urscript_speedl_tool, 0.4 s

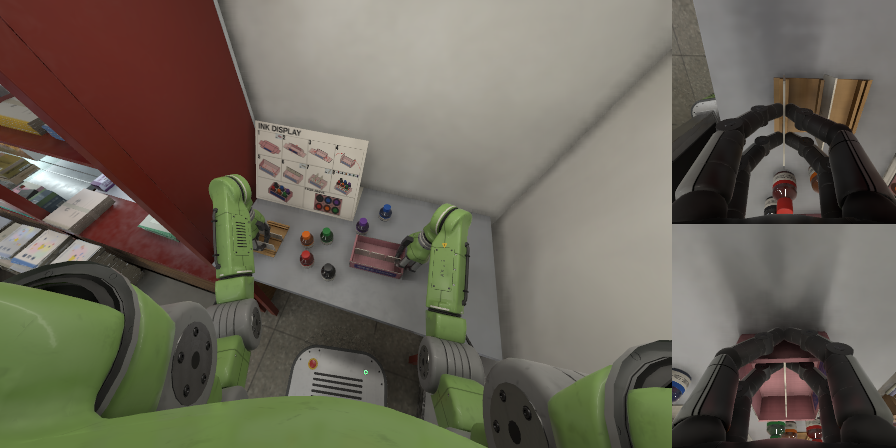R 224 691 324, -21 98 6, -27 0 -96, 0, tips 18 -6 146, 18 7 146, -18 7 147, -18 -7 147. L -258 662 379, 0 100 1, 31 -1 95, 0, tips 18 6 147, 18 -7 147, -18 -6 146, -18 7 146. Base. Camera 723, 0 82 57, 100 0 0

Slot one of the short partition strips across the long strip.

speedl(in_tool([0.000, 0.000, 0.000, 0.00, 0.00, 0.00]), a=5) # right
rq_move(255) # right
set_thumb([0.000, 0.000, 0.000]) # right
set_index([0.000, 0.000, 0.000]) # right
set_middle([0.000, 0.000, 0.000]) # right
set_ring([0.000, 0.000, 0.000]) # right
speedl(in_tool([-0.204, 0.038, -0.076, 0.00, 0.01, -1.00]), a=5) # left
rq_move(255) # left
set_thumb([0.000, -0.005, -0.003]) # left
set_index([0.000, 0.008, -0.004]) # left
set_middle([0.000, 0.007, -0.004]) # left
set_ring([0.000, -0.010, -0.004]) # left
set_base([0.000, 0.000, 0.000])
